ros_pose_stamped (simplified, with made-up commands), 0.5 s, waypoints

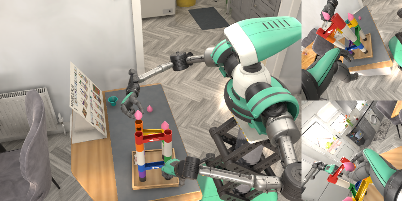R 558 -5 1046, -41 91 -10, 91 41 -6, 17, tips 16 25 124, 15 70 126, 6 45 66, -10 42 58, -22 41 53. L 455 284 935, 1 0 -100, -34 94 0, 46, tips 15 -16 124, 24 -77 125, 7 -77 125, -10 -40 66, -22 -39 60. Base. Camera 647 967 1942, -12 -76 -64, -98 19 -4
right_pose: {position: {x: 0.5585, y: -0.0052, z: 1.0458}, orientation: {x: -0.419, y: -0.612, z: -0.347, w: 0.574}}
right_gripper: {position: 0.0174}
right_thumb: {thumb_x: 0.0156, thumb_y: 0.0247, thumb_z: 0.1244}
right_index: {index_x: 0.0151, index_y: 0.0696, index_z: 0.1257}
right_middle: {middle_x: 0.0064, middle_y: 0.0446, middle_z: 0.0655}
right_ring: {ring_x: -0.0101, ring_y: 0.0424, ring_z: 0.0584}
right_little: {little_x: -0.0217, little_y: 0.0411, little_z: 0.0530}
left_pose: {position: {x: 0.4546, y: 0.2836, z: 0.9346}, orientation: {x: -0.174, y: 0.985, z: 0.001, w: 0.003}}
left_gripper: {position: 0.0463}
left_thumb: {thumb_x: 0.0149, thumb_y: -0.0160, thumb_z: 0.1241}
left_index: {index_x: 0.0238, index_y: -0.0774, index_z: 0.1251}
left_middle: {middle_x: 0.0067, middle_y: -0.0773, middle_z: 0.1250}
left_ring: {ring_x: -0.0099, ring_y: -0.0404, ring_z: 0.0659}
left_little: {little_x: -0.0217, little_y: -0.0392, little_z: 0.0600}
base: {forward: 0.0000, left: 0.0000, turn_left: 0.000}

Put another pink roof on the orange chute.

right_pose: {position: {x: 0.5592, y: -0.0056, z: 1.0387}, orientation: {x: -0.431, y: -0.623, z: -0.333, w: 0.561}}
right_gripper: {position: 0.0025}
right_thumb: {thumb_x: 0.0154, thumb_y: 0.0311, thumb_z: 0.1231}
right_index: {index_x: 0.0158, index_y: 0.0629, index_z: 0.1246}
right_middle: {middle_x: 0.0064, middle_y: 0.0446, middle_z: 0.0657}
right_ring: {ring_x: -0.0101, ring_y: 0.0426, ring_z: 0.0582}
right_little: {little_x: -0.0214, little_y: 0.0412, little_z: 0.0530}
left_pose: {position: {x: 0.4546, y: 0.2835, z: 0.9350}, orientation: {x: -0.174, y: 0.985, z: 0.002, w: 0.003}}
left_gripper: {position: 0.0465}
left_thumb: {thumb_x: 0.0147, thumb_y: -0.0162, thumb_z: 0.1242}
left_index: {index_x: 0.0237, index_y: -0.0768, index_z: 0.1251}
left_middle: {middle_x: 0.0066, middle_y: -0.0768, middle_z: 0.1250}
left_ring: {ring_x: -0.0099, ring_y: -0.0404, ring_z: 0.0654}
left_little: {little_x: -0.0215, little_y: -0.0392, little_z: 0.0595}
